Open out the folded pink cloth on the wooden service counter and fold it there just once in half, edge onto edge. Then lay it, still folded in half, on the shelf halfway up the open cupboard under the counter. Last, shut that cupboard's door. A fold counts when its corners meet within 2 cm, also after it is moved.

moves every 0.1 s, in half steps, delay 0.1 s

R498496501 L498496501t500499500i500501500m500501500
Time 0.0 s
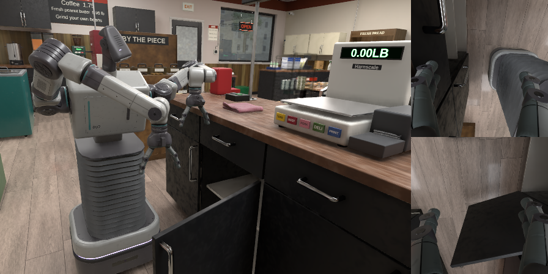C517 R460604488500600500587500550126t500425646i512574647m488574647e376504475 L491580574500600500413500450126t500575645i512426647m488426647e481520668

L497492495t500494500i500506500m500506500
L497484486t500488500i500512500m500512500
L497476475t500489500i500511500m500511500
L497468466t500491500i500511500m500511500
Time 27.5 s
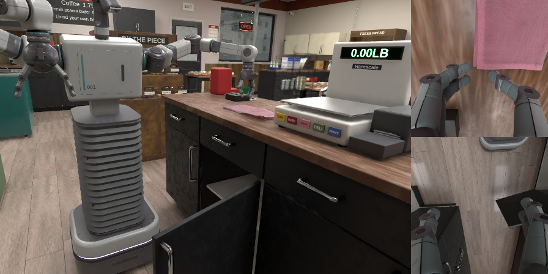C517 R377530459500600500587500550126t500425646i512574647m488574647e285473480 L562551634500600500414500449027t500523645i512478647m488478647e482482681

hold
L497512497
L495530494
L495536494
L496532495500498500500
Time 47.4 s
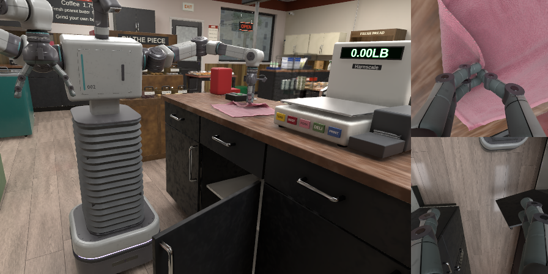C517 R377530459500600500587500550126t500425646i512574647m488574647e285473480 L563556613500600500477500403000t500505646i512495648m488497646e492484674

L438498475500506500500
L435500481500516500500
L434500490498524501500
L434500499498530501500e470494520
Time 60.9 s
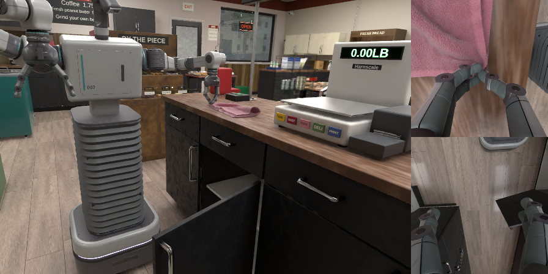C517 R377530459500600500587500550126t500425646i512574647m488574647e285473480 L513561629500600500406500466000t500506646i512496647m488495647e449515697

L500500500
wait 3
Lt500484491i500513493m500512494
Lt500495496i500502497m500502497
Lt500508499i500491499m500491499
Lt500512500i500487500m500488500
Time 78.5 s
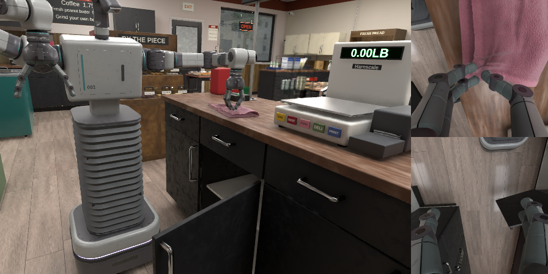C517 R377530459500600500587500550126t500425646i512574647m488574647e285474480 L539557569500600500595500531023t500521645i512481647m488482647e508504658

Lt500506500i500494500m500491500
Lm500498500
Lt500499501
Li500501500
Lm500501500
Lt500499500
Lt500499500
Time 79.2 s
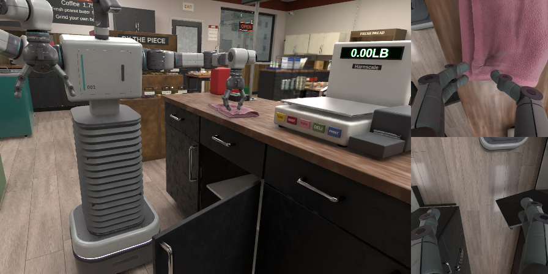C517 R377530459500600500587500550126t500425646i512574647m488574647e285474480 L539557569500600500595500531031t500525645i512477647m488476646e508504658

Lt500499500m500501499
Lt500498500i500501499m500502499
Lt500499500
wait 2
L492504501
L490514502
L490518502
L494518501
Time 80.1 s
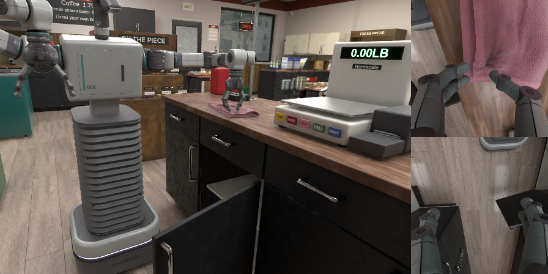C517 R377530459500600500587500550126t500425646i512574647m488574647e285474480 L538559569500600500595500531031t500525645i512477646m488477646e507504658

L496518502
L496516502
L498508501
hold
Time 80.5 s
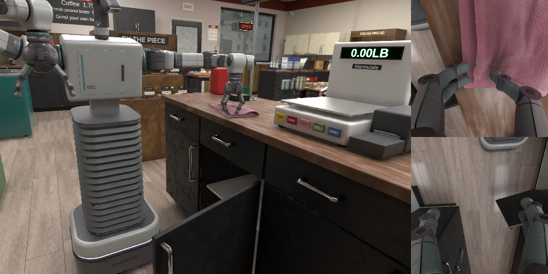C517 R377530459500600500587500550126t500425646i512574647m488574647e285474480 L537564569500600500595500531031t500525645i512477646m488477646e507504659

hold
hold
L498498501t500495500i500504500m500504500
hold
Li500504500m500504500
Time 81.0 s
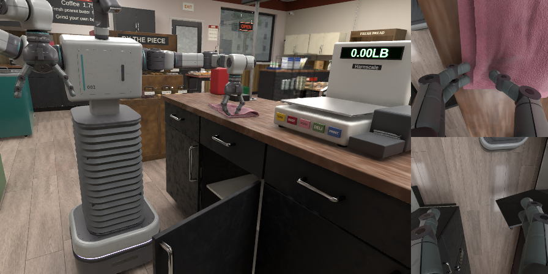C517 R377530459500600500587500550126t500425646i512574647m488574647e285474480 L537564569500600500595500531025t500522645i512479646m488479646e507504659

L496498502t500495500i500504500m500504500
Li500504500m500504500
Lt500495500i500504500m500504500
Lt500495500i500504500m500504500
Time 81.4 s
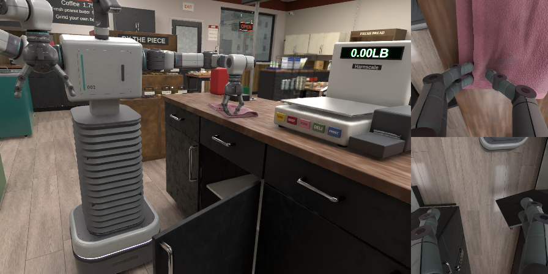C517 R377530459500600500587500550126t500425646i512574647m488574647e285474480 L537564569500600500595500531016t500517645i512484646m488483646e507504659

Lt500495500i500504500m500504500
Lt500495500i500504500m500505500
Lt500495500i500504500m500505500
Lt500495500i500505500m500505500
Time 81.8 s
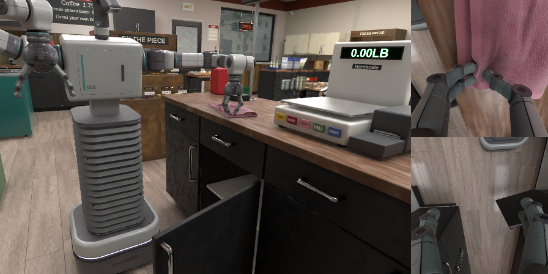C517 R377530459500600500587500550126t500425646i512574647m488574647e285474480 L537564569500600500595500531007t500512646i512488646m488488647e507504659

Lt500494500i500505500m500505500
Lt500494500i500505500m500506500
Lt500494500i500505500m500506500
Lt500498499i500506500m500507499
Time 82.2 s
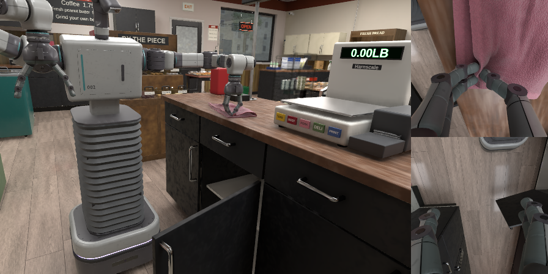C517 R377530459500600500587500550126t500425646i512574647m488574647e285474480 L537564569500600500595500531000t500509647i512492647m488491648e507504659

Li500507499m500508498
Li500508499m500508498
Lt500491497i500504498m500505498
Lt500487495i500506496m500507496
Lt500485494i500508495m500509495
L497492499
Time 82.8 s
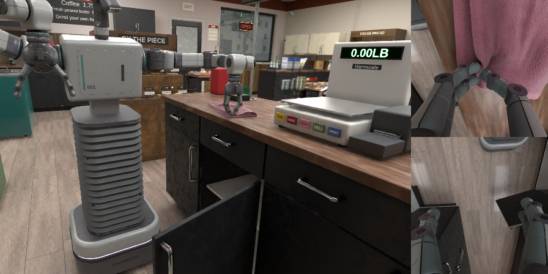C517 R377530459500600500587500550126t500425646i512574647m488574647e285474480 L537564569500600500595500531000t500509647i512493647m488493648e507504659

L497484499
L497476497i500509496
L497472497
L495474498
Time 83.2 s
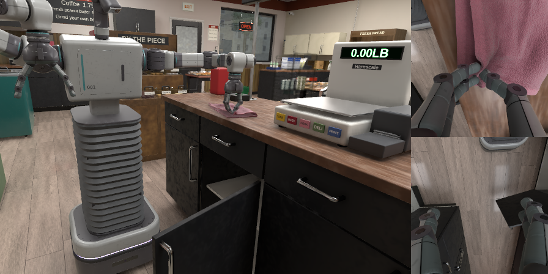C517 R377530459500600500587500550126t500425646i512574647m488574647e285474480 L537560569500600500595500531000t500509647i512493647m488493648e508504658

L496476500
L497482499
L497490499
hold
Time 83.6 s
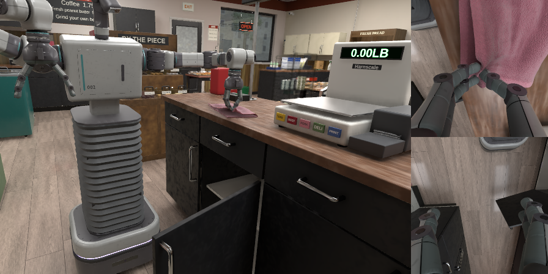C517 R377530459500600500587500550126t500425646i512574647m488574647e285474480 L537557568500600500595500531000t500509647i512493647m488493648e508504658

hold
L489496496
L483498490
L478498486
L478498486
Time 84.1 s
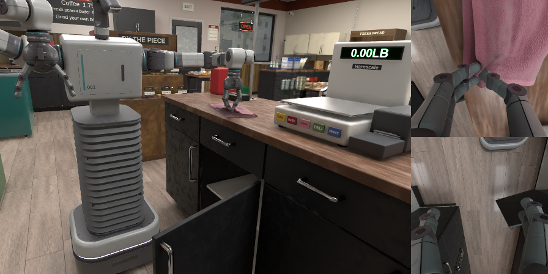C517 R377530459500600500587500550126t500425646i512574647m488574647e285474480 L535557567500600500595500531000t500509647i512493647m488493648e508504657

L478498486
L479502487
L482504488
L485506491
